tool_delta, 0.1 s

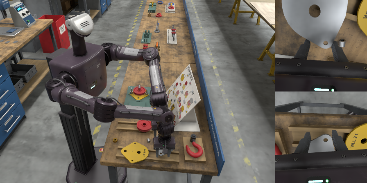R 129 990 746, 0 100 1, -100 0 -1, 50. L 127 993 883, 1 100 -1, -100 1 -6, 51. Base. Camera 1920, -1 60 80, 100 1 0

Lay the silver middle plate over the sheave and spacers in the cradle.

R459495490499497479499 L481515487500503485499 B500500500
